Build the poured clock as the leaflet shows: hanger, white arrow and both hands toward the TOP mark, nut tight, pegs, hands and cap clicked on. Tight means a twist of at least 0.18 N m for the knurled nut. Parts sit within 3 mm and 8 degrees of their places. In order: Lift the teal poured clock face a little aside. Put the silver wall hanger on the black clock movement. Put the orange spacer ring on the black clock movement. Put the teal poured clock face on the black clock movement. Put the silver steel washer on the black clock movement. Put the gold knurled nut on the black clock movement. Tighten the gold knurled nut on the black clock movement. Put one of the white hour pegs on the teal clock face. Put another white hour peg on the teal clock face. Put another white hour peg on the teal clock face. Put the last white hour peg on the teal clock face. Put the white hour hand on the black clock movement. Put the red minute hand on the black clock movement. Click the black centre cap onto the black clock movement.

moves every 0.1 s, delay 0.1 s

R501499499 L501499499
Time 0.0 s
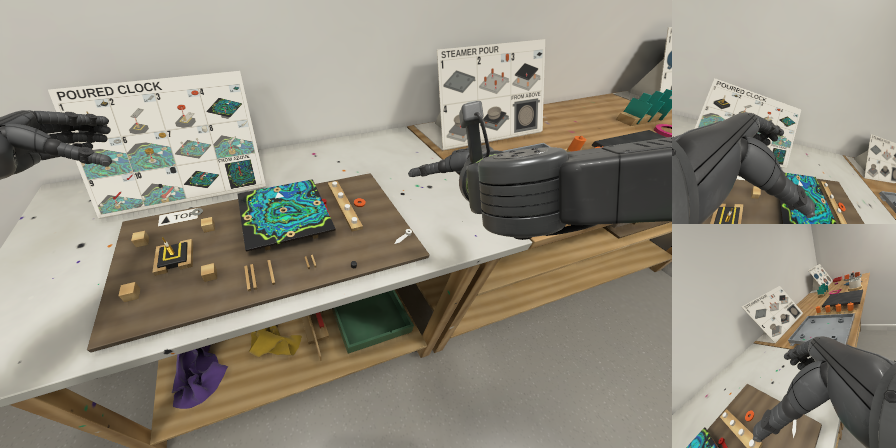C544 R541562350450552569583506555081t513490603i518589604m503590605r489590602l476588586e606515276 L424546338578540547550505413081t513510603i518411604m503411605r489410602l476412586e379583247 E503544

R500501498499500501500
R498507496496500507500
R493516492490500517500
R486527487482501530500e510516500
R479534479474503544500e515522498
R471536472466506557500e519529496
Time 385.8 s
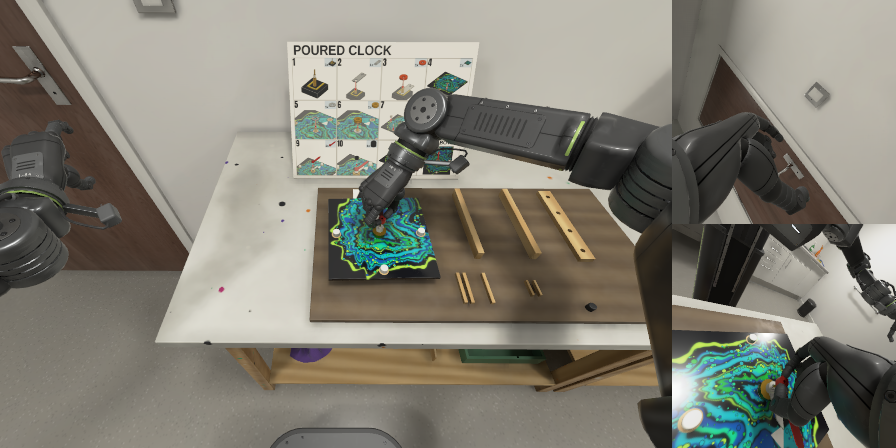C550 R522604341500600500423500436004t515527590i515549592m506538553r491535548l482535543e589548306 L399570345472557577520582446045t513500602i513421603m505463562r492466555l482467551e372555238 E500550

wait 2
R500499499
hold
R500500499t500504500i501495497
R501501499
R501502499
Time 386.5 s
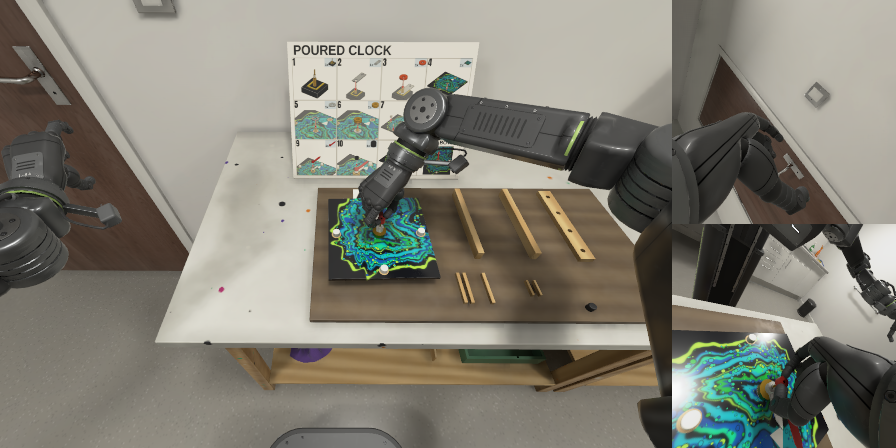C550 R522605341500600500423500436004t514527591i515549591m506538553r491535548l482535543e589548306 L399570345472557577520582446045t513500602i513421603m505463562r492466555l482467551e372555238 E500550

R501504499
R501505499
R501506499
R501506499
R501506499
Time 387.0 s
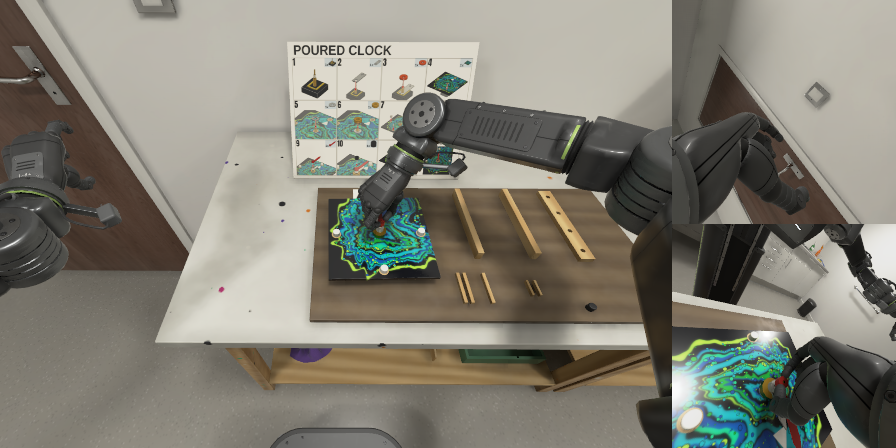C550 R522606341500600500423500436004t514527591i515549591m506538553r491535548l482535543e589549306 L399570345472557577520582446045t513500602i513421603m505463562r492466555l482467551e372555237 E500550

R501505499
R501504499
R501503499
R501499499
hold
hold
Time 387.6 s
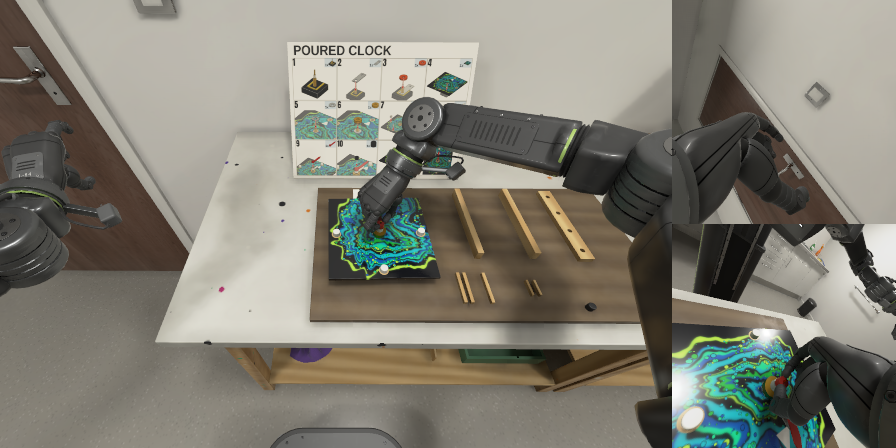C550 R522608341500600500423500436004t514527591i515549591m506538553r491535548l482535543e588550306 L399570345472557577520582446045t513500602i513421603m505463562r492466555l482467551e372555238 E500550

hold
hold
hold
Rt500503499i500497499
Rt500501500i500499500
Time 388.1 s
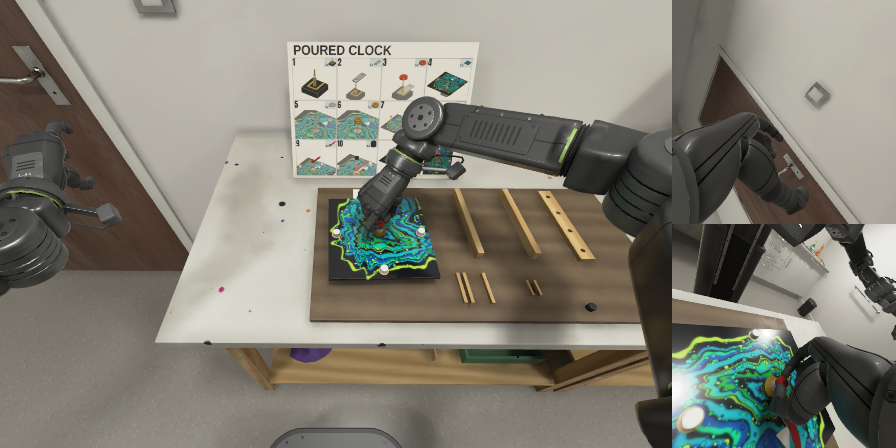C550 R522608341500600500423500436004t514527591i515549591m506538553r491535548l482535543e588550306 L399570345472557577520582446045t513500602i513421603m505463562r492466555l482467551e372555238 E500550

Rt500499500i500501500
Rt500498500i500502500
Rt500497500
Rt500497500i500503500
Ri500503500m500500501r500500501l500500501
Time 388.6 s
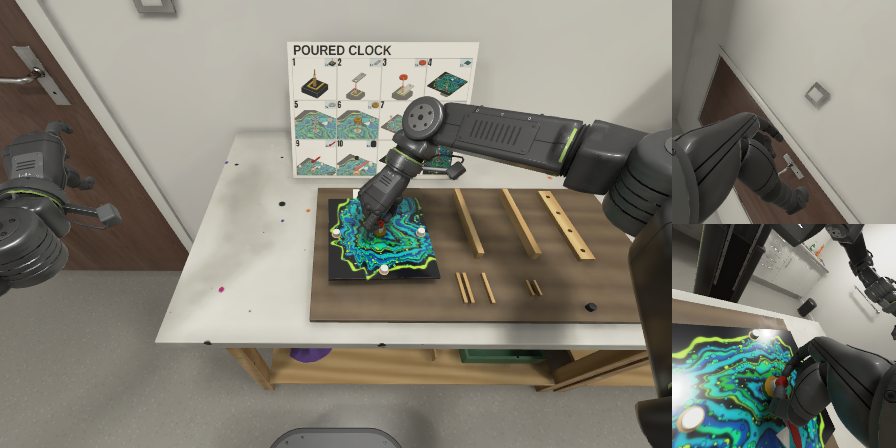C550 R522608341500600500423500436007t514525591i515551592m506538553r491535548l482535543e588550306 L399570345472557577520582446045t513500602i513421603m505463562r492466555l482467551e372555238 E500550

Rt500499500i499503500m500499504r500498502l500500502
Rm500500505r500499505l500498504
Rt500501499m500500505l500499502
R501499499i500501500m500500505r500500503l501498503
R501497499r500500502l501499502
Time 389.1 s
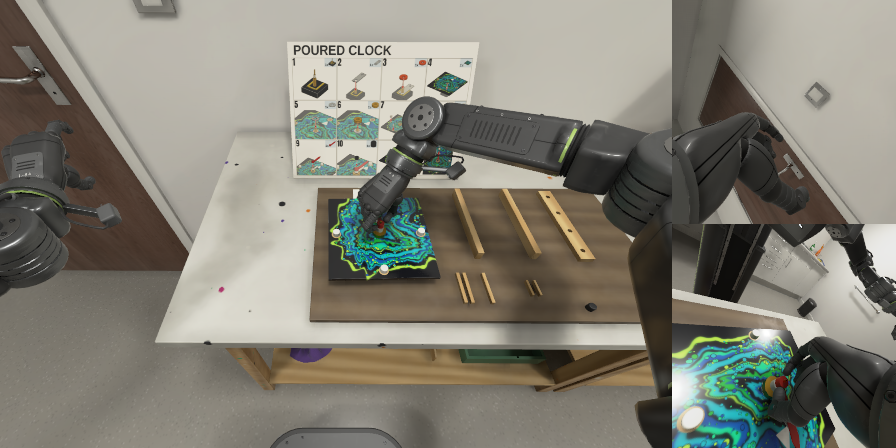C550 R522608341500600500423500436010t514523591i515554592m506537558r491534552l481534547e588550306 L399570345472557577520582446045t513500602i513421603m505463562r492466555l482467551e372555237 E500550

R501494499500503500500m500499503l501499502
R501493498500515500500r500500502
R502493498500530500500l500500501
R502495499500547500500l500500501e531488481
R503497499500559501500l500500501e536481475
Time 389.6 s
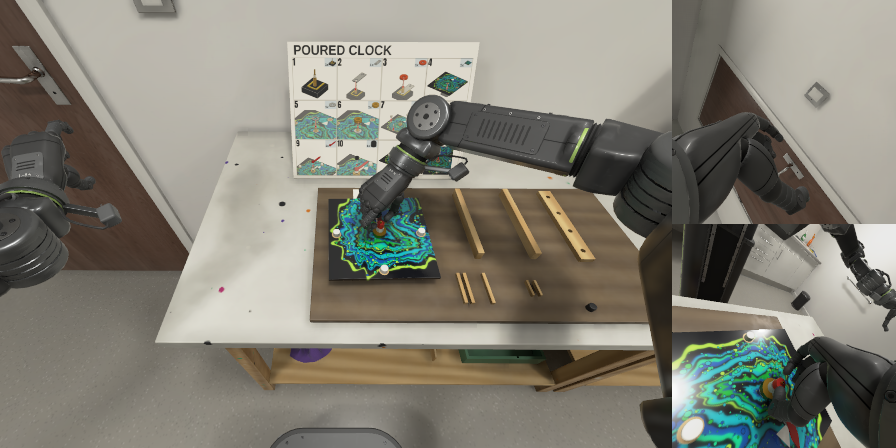C550 R522606341500600500415500447009t514524590i515555592m506536562r491534555l482533549e592549304 L399570345472557577520582446045t513500602i513421603m505463562r492466555l482467551e372555237 E500550

R503498499501566501500
R502498498501567501500
R501498498501562502500e506453485
R500498497500555503500e499461491
R500498496500553502500e500485496
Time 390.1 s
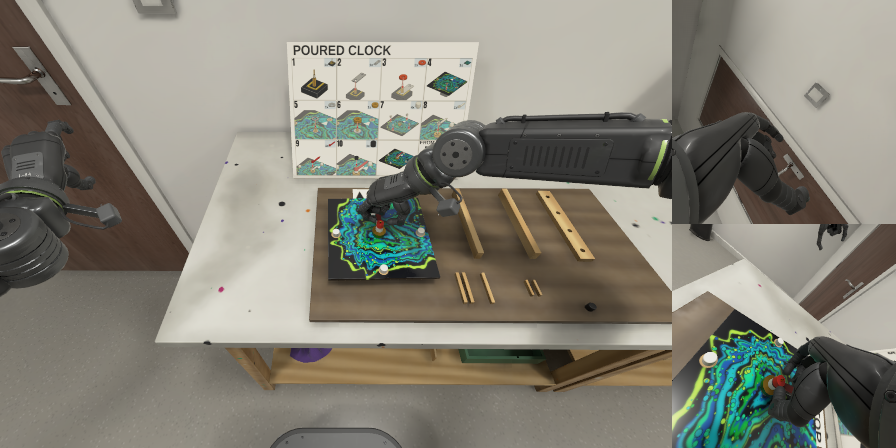C550 R523606342503600500405503532009t514524590i515555592m506536562r491534555l482533550e602537296 L399570345472557577520582446045t513500602i513421603m505463562r492466555l482467551e372555238 E500550

R500498497500558502500e499505502
R500498499502565501500
R500497502503570501500e478509519
R500497502503571501500e464500525
R500498501503571501500e446484528
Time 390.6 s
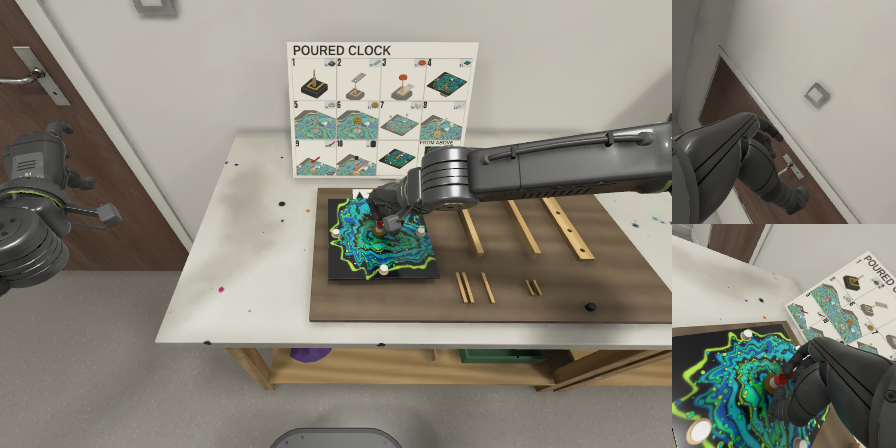C550 R523606340501600498461503592009t514524590i515555592m506536562r491534555l482533550e600535297 L399570345472557577520582446045t513500602i513421603m505463562r492466555l482467551e372555238 E500550

R501498500502561500500e444473523
R501498499502540499500
R502498499
hold
R502500499500502499500
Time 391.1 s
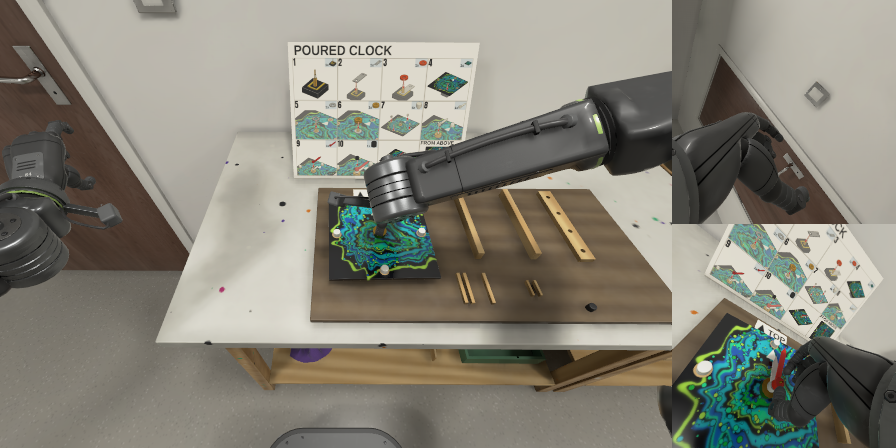C550 R524605341499600500532500595009t514524590i515555592m506536562r491534555l482533550e584529305 L399571345472557577520582446045t513500602i513421603m505463562r492466555l482467551e373555238 E500550

hold
Rt500502500i500498500
R501499499t500505500i500495500e496497500
Re496493499
Ri501495500
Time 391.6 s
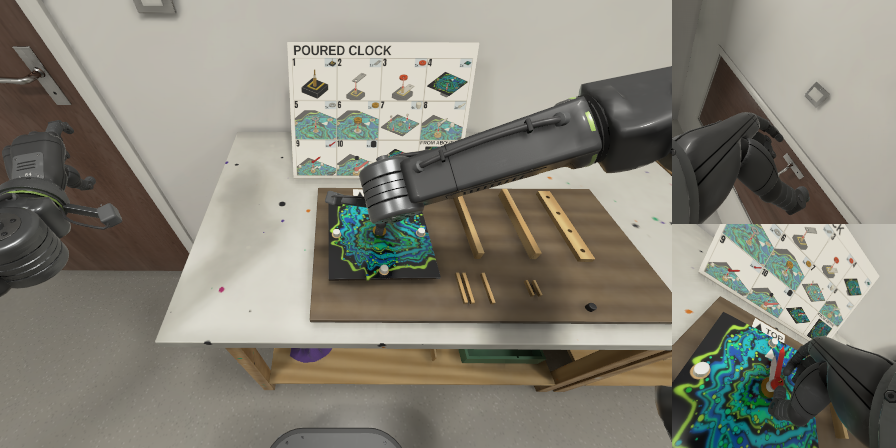C550 R523606341500600500534500594007t514526590i515554592m506536562r491534555l482533550e583528305 L399571345472557577520582446045t513500602i513421603m505463562r492466555l482467551e372555238 E500550

hold
hold
Rt500501500i500499500
Rt500502500
Rt501502498i501495497
Rt501500500i500499500
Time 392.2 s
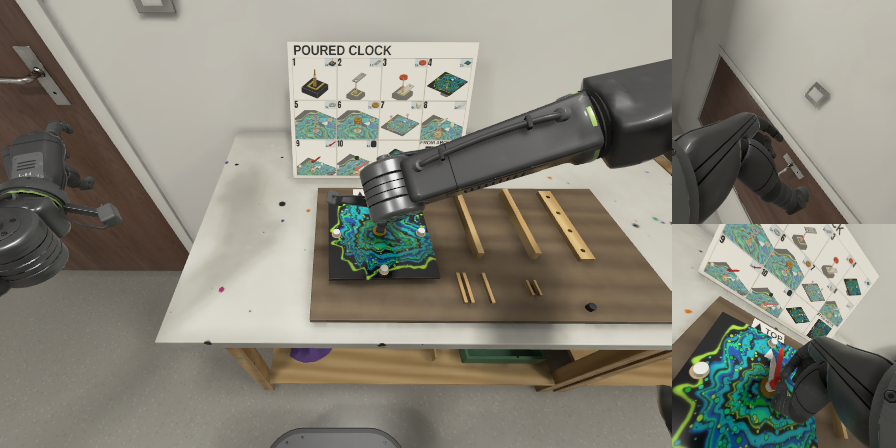C550 R524605341500600500534500594000t514530590i515548592m506536562r491534555l482533550e582526305 L399570345472557577520582446045t513500602i513421603m505463562r492466555l482467551e372555238 E500550

Rt500500501
Ri499502501e497497500
Re495493499
Ri500501500
Re493490499
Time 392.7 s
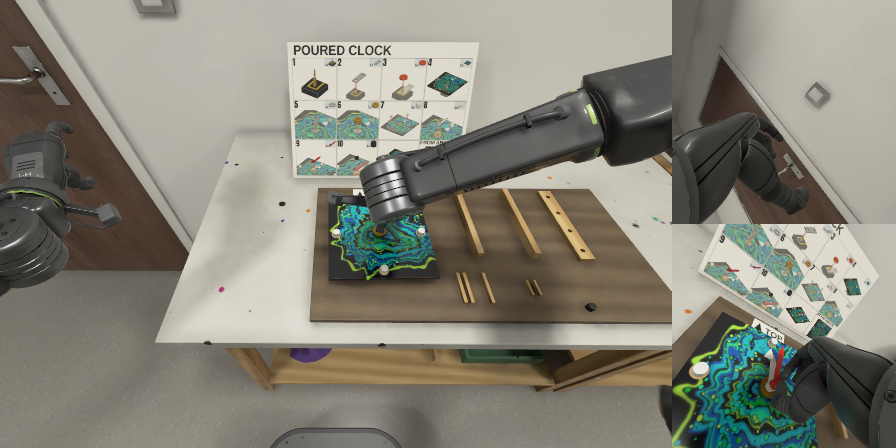C550 R524605341500600500534500594000t515530591i515548591m506536562r491534555l482533550e581525305 L399570345472557577520582446045t513500602i513421603m505463562r492466555l482467551e372555238 E500550

hold
Re491490499
hold
hold
R501500499
